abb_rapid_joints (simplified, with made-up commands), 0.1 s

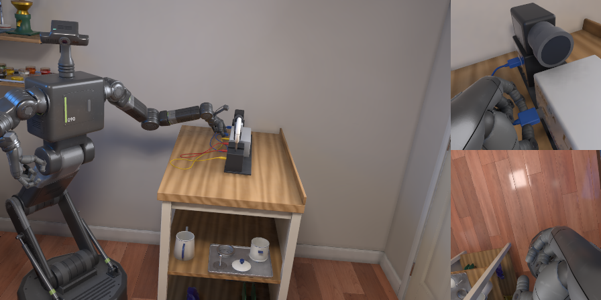R joints -15 58 41 133 89 -102 134, 304 -332 156, 37 79 -49, 0 -53 -85, 11, tips 17 29 107, 18 65 108, 6 44 74, -10 40 66, -22 39 60. L joints -2 52 34 82 6 -82 97, 309 785 48, 40 26 -88, 50 -87 -3, 8, tips 17 -31 107, 20 -62 108, 6 -45 63, -10 -43 56, -22 -41 51. Torso joints 327. Base. Camera 1529 -1120 812, -50 79 -35, 82 56 9
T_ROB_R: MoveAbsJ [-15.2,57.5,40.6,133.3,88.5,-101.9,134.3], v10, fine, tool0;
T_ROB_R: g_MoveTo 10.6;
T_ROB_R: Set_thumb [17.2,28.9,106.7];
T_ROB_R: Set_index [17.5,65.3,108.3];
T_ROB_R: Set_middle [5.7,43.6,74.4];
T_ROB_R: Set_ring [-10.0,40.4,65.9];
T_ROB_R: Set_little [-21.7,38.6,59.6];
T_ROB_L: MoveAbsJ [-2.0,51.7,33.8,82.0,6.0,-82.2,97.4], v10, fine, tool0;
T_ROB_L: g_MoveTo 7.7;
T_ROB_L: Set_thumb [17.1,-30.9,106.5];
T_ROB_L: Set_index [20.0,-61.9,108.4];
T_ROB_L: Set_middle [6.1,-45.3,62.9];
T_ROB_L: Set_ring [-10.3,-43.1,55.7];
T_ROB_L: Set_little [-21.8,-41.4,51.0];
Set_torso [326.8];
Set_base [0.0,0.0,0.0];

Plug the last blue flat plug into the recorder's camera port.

T_ROB_R: g_MoveTo 10.8;
T_ROB_R: Set_thumb [17.7,28.7,106.7];
T_ROB_R: Set_index [17.5,64.9,108.1];
T_ROB_R: Set_middle [5.7,43.7,74.6];
T_ROB_R: Set_ring [-10.0,40.5,65.5];
T_ROB_R: Set_little [-21.4,38.6,59.7];
T_ROB_L: MoveAbsJ [-1.3,51.8,33.6,81.3,6.4,-82.0,97.3], v30, fine, tool0;
T_ROB_L: g_MoveTo 0.0;
T_ROB_L: Set_thumb [19.2,-41.8,100.6];
T_ROB_L: Set_index [20.3,-49.4,101.7];
T_ROB_L: Set_middle [6.1,-44.5,62.5];
T_ROB_L: Set_ring [-10.4,-43.4,55.2];
T_ROB_L: Set_little [-21.1,-40.5,51.7];
